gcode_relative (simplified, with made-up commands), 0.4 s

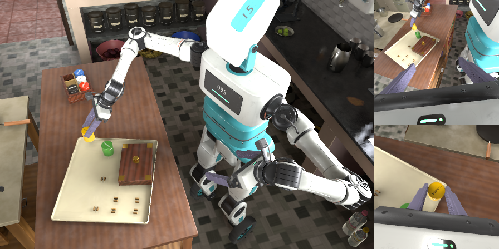R 576 -388 99, 56 -18 -81, -31 -95 0, 49. L 340 234 337, 2 -76 -65, -100 -3 0, 128. Base. Camera 819 601 1164, -44 -52 -74, -79 62 3

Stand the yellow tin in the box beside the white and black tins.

T1 G91 G1 X-15.5 Y-67.4 Z52.4 A-0.3 B-0.2 C-7.9 S43.3
